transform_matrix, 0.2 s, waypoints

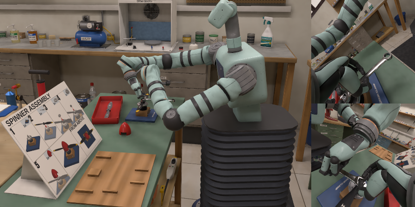R 494 -64 97, -41 -1 -91, -4 100 0, 3, tips 15 28 90, 15 51 92, 6 36 62. L 424 -71 87, -7 -5 -100, 3 100 -6, 3, tips 17 -27 91, 16 -48 92, 5 -38 53. Base. Camera 416 1499 683, 1 -93 -36, -100 -1 -1
right matrix: -0.913 -0.036 -0.406 0.494 -0.035 0.999 -0.010 -0.064 0.406 0.005 -0.914 0.097; gripper: 0.003; thumb: 0.015 0.028 0.090; index: 0.015 0.051 0.092; middle: 0.006 0.036 0.062
left matrix: -0.997 0.033 -0.066 0.424 0.037 0.998 -0.053 -0.071 0.064 -0.056 -0.996 0.087; gripper: 0.003; thumb: 0.017 -0.027 0.091; index: 0.016 -0.048 0.092; middle: 0.005 -0.038 0.053
base: 0.000 0.000 0.000

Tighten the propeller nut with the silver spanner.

right matrix: -0.913 -0.036 -0.406 0.493 -0.035 0.999 -0.010 -0.064 0.406 0.005 -0.914 0.097; index: 0.014 0.051 0.092; middle: 0.005 0.036 0.062
left matrix: -0.997 0.033 -0.066 0.424 0.037 0.998 -0.053 -0.072 0.064 -0.056 -0.996 0.088; gripper: 0.000; thumb: 0.017 -0.035 0.087; index: 0.017 -0.039 0.087
